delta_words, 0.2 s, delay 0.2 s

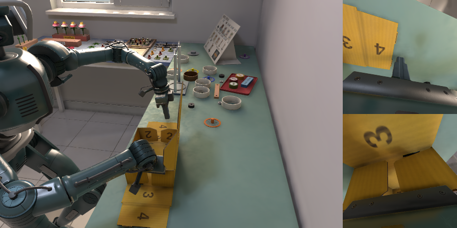R -70 636 693, 5 82 58, -99 -3 12, 70. L -21 632 1039, 17 99 -2, 10 0 100, 0. Base. Camera 1415, 0 51 86, 100 0 0

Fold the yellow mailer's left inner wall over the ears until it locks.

R left 1 down 15 tipaway 1 tipleft 2 L right 1 down 14 tipaway 0 open 1
